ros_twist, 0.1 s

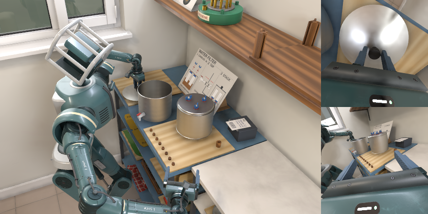R 490 -279 175, 9 100 0, 100 -9 0, 109. L 199 534 51, -1 2 -100, -63 77 2, 40. Base. Camera 447 -1115 1108, -5 81 -59, 100 6 0

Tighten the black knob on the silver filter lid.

right_twist: {linear: {x: 0.000, y: 0.000, z: 0.000}, angular: {x: 0.00, y: 0.00, z: 0.00}}
right_gripper: {position: 0.109}
left_twist: {linear: {x: -0.002, y: 0.001, z: 0.012}, angular: {x: 0.00, y: 0.00, z: 0.96}}
left_gripper: {position: 0.040}
cmd_vel: {linear: {x: 0.000, y: 0.000}, angular: {z: 0.00}}
